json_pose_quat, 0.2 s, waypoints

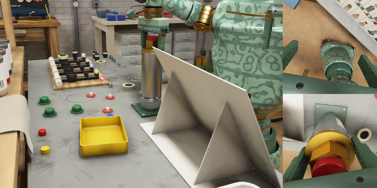R 508 -223 223, 0 0 -100, -16 -99 0, 75. L 526 220 305, 0 0 -100, 0 -100 0, 110. Base. Camera 1263 372 430, -71 -61 -36, -65 76 1
{"right": {"position": [0.508, -0.223, 0.223], "rotation": [0.001, 0.997, -0.082, 0.000], "gripper": 0.075}, "left": {"position": [0.526, 0.220, 0.305], "rotation": [0.000, -1.000, 0.000, 0.001], "gripper": 0.110}, "base": [0.000, 0.000, 0.000]}

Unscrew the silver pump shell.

{"right": {"position": [0.508, -0.222, 0.223], "rotation": [-0.003, 0.999, -0.045, 0.003], "gripper": 0.065}}
